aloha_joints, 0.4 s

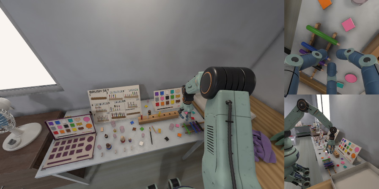R joints 23 36 94 -9 52 -13, 419 -235 88, -23 -11 -97, 97 -7 -22, 19, tips 0 -18 147, 15 9 147, -15 9 147. Torso joints 255. Base. Camera 56 193 730, 73 -15 -67, -20 -98 0
[0.397, 0.624, 1.638, -0.159, 0.912, -0.228, 0.14, 0.000, -0.018, 0.147, 0.015, 0.009, 0.147, -0.015, 0.009, 0.147, 0.255, 0.000, 0.000, 0.000]

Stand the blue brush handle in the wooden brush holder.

[0.427, 0.888, 1.286, -0.272, 1.259, -0.245, 0.14, 0.000, -0.017, 0.147, 0.015, 0.009, 0.147, -0.015, 0.009, 0.147, 0.255, 0.000, 0.000, 0.000]
